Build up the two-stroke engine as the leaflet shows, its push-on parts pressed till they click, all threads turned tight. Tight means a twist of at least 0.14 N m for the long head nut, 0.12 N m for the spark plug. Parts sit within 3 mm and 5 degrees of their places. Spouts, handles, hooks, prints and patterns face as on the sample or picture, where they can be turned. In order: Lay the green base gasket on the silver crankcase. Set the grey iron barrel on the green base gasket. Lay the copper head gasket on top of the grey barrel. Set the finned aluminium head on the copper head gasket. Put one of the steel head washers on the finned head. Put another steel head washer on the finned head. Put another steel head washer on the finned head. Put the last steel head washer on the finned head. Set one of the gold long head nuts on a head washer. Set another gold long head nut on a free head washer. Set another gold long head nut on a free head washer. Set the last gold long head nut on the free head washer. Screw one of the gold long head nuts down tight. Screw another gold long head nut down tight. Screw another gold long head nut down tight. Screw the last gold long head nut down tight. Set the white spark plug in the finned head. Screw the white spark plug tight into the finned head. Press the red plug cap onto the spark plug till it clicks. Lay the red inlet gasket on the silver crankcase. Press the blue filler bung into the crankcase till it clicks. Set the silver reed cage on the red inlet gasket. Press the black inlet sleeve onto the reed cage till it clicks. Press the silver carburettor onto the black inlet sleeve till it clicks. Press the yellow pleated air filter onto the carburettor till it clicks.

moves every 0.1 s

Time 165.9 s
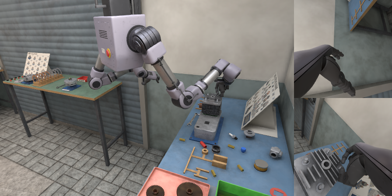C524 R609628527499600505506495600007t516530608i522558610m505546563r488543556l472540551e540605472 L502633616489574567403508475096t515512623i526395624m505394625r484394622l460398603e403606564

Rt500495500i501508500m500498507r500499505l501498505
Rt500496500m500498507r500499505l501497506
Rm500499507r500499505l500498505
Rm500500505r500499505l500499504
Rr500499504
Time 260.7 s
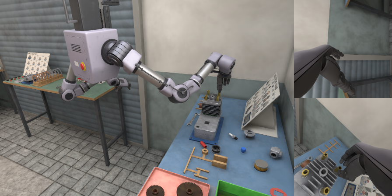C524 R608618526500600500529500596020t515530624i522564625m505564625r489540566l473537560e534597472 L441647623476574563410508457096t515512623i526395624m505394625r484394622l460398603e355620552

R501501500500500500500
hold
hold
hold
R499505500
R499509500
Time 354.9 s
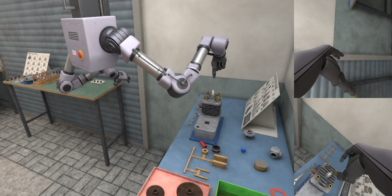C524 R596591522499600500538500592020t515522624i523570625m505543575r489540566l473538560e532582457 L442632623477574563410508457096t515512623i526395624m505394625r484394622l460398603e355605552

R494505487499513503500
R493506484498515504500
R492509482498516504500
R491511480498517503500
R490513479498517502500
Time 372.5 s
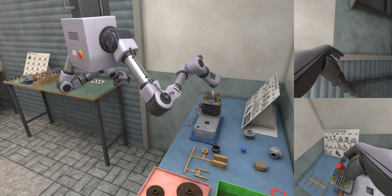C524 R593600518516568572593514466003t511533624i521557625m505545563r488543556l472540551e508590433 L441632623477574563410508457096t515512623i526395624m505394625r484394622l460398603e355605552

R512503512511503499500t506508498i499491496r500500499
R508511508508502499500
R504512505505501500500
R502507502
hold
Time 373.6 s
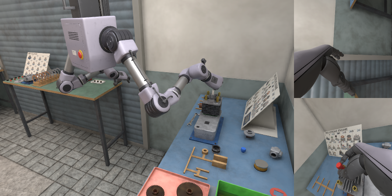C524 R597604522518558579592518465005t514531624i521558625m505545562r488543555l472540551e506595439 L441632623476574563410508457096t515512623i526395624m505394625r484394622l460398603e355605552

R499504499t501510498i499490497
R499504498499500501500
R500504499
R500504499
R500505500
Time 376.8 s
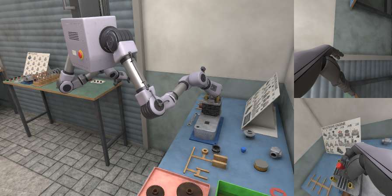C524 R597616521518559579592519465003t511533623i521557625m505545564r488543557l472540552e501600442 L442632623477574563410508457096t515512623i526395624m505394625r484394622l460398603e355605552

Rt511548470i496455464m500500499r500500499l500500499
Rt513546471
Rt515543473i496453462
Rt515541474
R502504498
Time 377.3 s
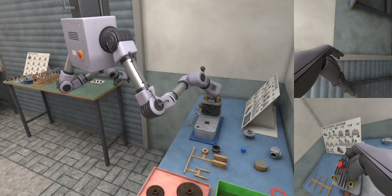C524 R596616521517559579592520465000t508538622i522559625m505545563r488543556l472540551e501600442 L441632623476574563410508457096t515512623i526395624m505394625r484394622l460398603e355605552

R502505498
R501505498
hold
hold
R501506498t515541474i497451461
R500508499
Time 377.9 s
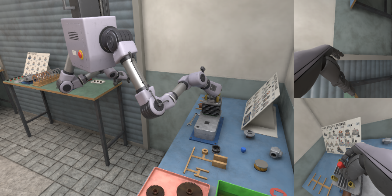C524 R596616522518559579592519465000t510538622i522560625m505545563r488543556l472540551e501600442 L441632623477574563410508457096t515512623i526395624m505394625r484394622l460398603e355605552

hold
hold
hold
R499508498
R498510498
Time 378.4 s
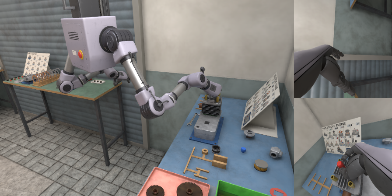C524 R596616521518559579592519465000t512538622i522561625m505545563r488543556l472540551e500600442 L442632623477574563410508457096t515512623i526395624m505394625r484394622l460398603e355605552

hold
Rt510543472i496451464
hold
hold
R497512498
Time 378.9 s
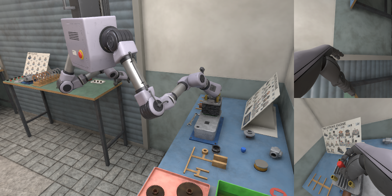C524 R596616522518558579592518465000t511539621i522561625m505545563r488543556l472540551e500600442 L442632623477574563410508457096t515512623i526395624m505394625r484394622l460398603e355605552

R497513498
R497513498
hold
hold
hold
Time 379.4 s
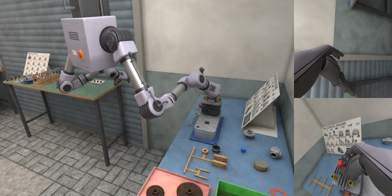C524 R596616522518558579592518465000t511540621i522562625m505545563r488543556l472540551e499601443 L442632623477574563410508457096t515512623i526395624m505394625r484394622l460398603e355605552

R499506499
R500500500
R500500500
hold
Rt513539474i496449463
hold
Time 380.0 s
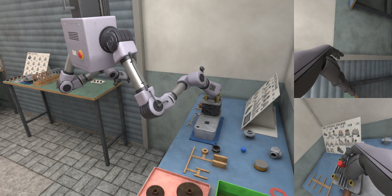C524 R596616522518559579592519465000t510541621i522563625m505545563r488543556l472540551e500601443 L442632623477574563410508457096t515512623i526395624m505394625r484394622l460398603e355605553

R500501499
R500500499
R500499499
R501498499
R501498499
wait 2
R501497499t507522490i498470487
Rt501500500i500499500
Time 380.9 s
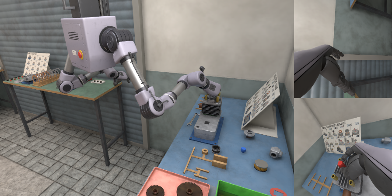C524 R596616522518559578591520464000t509541621i522563625m505545563r488543556l472540551e500601443 L441632623476574563410508457096t515512623i526395624m505394625r484394622l460398603e355605553

Rt500499500i500501500
hold
Rt501501499i500501499
R500499500t501500499
Rt501496500i500505500m500500501
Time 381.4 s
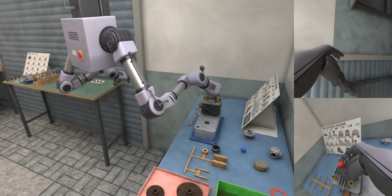C524 R596615522518559579592519465003t509538621i522566625m505545563r488543556l472540551e500600443 L441632623477574563410508457096t515512623i526395624m505394625r484394622l460398603e355605552

Rt504490502i501505500m500499505r500498505l500499504
R500494500t505489503m500500506r500497506l501497505
R500482500i500500501m500500506r500498508l501498506
R500480500i500498500m500500506l500499505
Rt501499501i500497500m500499505r500500504
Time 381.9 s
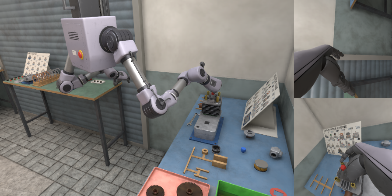C524 R596609522518559579592519465015t514526624i522569626m505544571r489540564l473538558e503598441 L442632623477574563410508457096t515512623i526395624m505394625r484394622l460398603e355605553

R499498500i500497500l500500502
Rm500500502
Ri500499500
Rt500499500i500502500
Rt500491502i501511502
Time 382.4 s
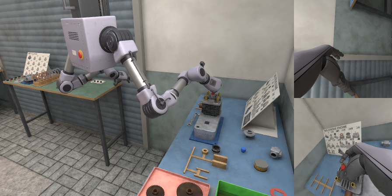C524 R596609522518559579592519465015t514526625i522568626m505544574r489540566l473538559e503598441 L442632623477574563410508457096t515512623i526395624m505394625r484394622l460398603e355605552

Rt500477502i502525502
Rt501468499i503532499
Rt501471497i503526497
hold
Rt500492498
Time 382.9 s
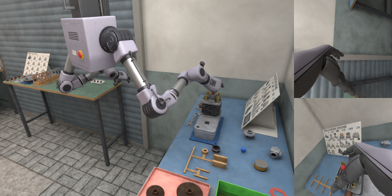C524 R596609522518559579592519465069t515489624i526603625m505544574r489540566l473538559e503598441 L441632623477574563410508457096t515512623i526395624m505394625r484394622l460398603e355605552

hold
hold
hold
R500490500t500503501i500497501
R500480500t500506501i499493500
R501474500t500509501i499491500
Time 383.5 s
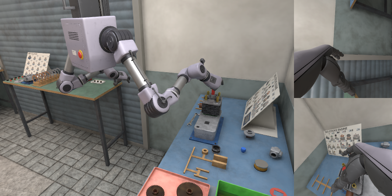C524 R596603522518559578592519465063t515493624i525597626m505544574r489540566l473538559e505596439 L441632623477574563410508457096t515512623i526395624m505394625r484394622l460398603e355605553

R500475500t500510500i499491499
R500485500t500510499i499491496
R500494500t500511493i499490491
Rt500511489i499490488
Rt500511486i499491488
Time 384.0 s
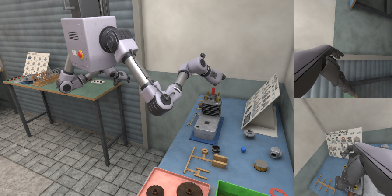C524 R596597522518559579592519465037t516511616i524580615m505544574r489540566l473538559e509592437 L441632623477574563410508457096t515512623i526395624m505394625r484394622l460398603e355605553

Rt500510490i499491493 B501499499
Rt500510494i499490496 B507495494
Rt500510498i499490499 B518486484
Rt500506499i500495499 B529476472
R504498500500500500500i500497500 B538469463
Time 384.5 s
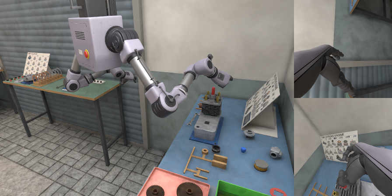C524 R607597512523559577589519459017t516524608i523567609m505544574r489540566l473538559e514592433 L460632622481574565408508463096t515512623i526395624m505394625r484394622l460398603e366605556

B542466460
Rt500501500 B543464459
Rt500502500i500499500 B538468464
Rt500501500i500497499 B531475471
Rt501509497i499489496m500500498r500500498l500500498 B520484481
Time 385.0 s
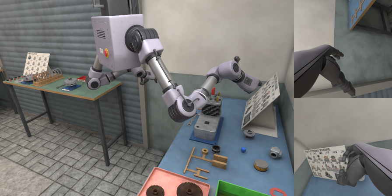C524 R632597487533559574583519448013t516526608i523565609m505544574r489540566l473538559e530592421 L501632615489574567404508475096t515512623i526395624m505394625r484394622l460398603e400605563

Rt500501500i500501500m500499500r500500501l500500501
Rm500500501r500500501l500500501
Ri500506502m500500501
hold
hold
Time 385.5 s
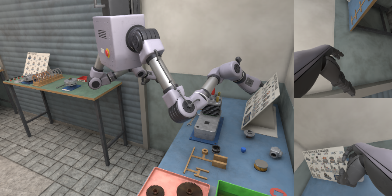C524 R632597486533559574583519447013t516527608i523566609m505544574r489540566l473538560e531592420 L501632615489574567403508475096t515512623i526395624m505394625r484394622l460398603e403605563

hold
hold
R498508488497501502500
R496517474494502503500
R495523465492502504500
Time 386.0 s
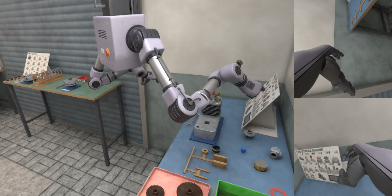C524 R631603478532565569581518445013t516527608i523566609m505544574r489540566l473538560e530588414 L501632615489574567403508476096t515512623i526395624m505394625r484394622l460398603e403605564

R495525462491503505500
R495527459490503506500
R494529457489503506500
R493529456489503506500
R493528457490503506500
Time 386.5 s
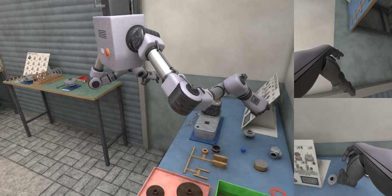C524 R628619455528580554576516437013t516527608i523566609m505544574r489540566l473538560e528570398 L501632615489574567403508475096t515512623i526395624m505394625r484394622l460398603e403605564

R494529457490503506500
R495529457489503506500
R494529457489504506500
R493529457489504506500
R493530457489503506500
